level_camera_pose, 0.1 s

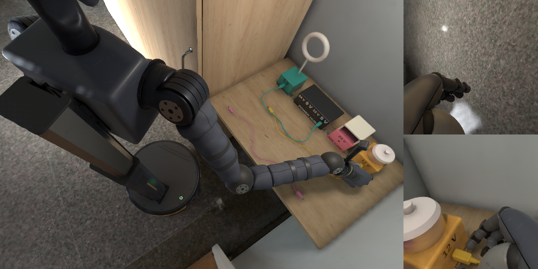R 607 762 194, 56 69 46, 63 0 -77, 13, tips 16 27 124, 16 67 125, 7 43 71, -10 41 62, -22 40 56. L -475 1008 536, -37 77 -51, 43 -35 -83, 96, tips 15 12 123, 21 -106 124, 4 -106 125, -13 -107 122, -28 -104 102. Base. Camera 1648, 0 92 40, 100 0 0
R652690298556569546563500423013t500500500i500500500m500500500r500500500l500500500 L381752384463577449543465417096t500500500i500500500m500500500r500500500l500500500 B500500500

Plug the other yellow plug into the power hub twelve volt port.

Rt499500500m499500502r500500502l500500502
